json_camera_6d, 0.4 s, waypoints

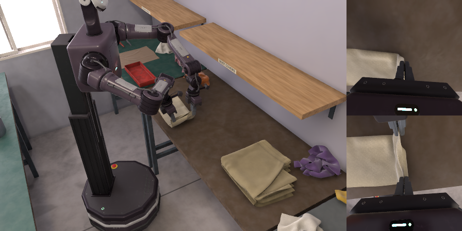R 1 22 1861, 29 71 64, 41 51 -76, 2. L 116 -17 1899, 2 83 55, 41 50 -77, 2. Base. Camera 1176, -7 -80 -59
{"right": {"position": [0.001, 0.022, 1.861], "rotation": [0.864, -0.481, 0.148, 0.412, 0.508, -0.756], "gripper": 0.002}, "left": {"position": [0.116, -0.017, 1.899], "rotation": [0.914, -0.239, 0.328, 0.406, 0.497, -0.767], "gripper": 0.002}, "base": [0.000, 0.000, 0.000]}

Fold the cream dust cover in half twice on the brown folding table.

{"right": {"position": [-0.013, -0.007, 1.872], "rotation": [0.866, -0.475, 0.159, 0.397, 0.457, -0.796], "gripper": 0.000}, "left": {"position": [0.109, -0.042, 1.905], "rotation": [0.916, -0.236, 0.324, 0.399, 0.456, -0.796], "gripper": 0.000}, "base": [0.000, 0.000, 0.000]}
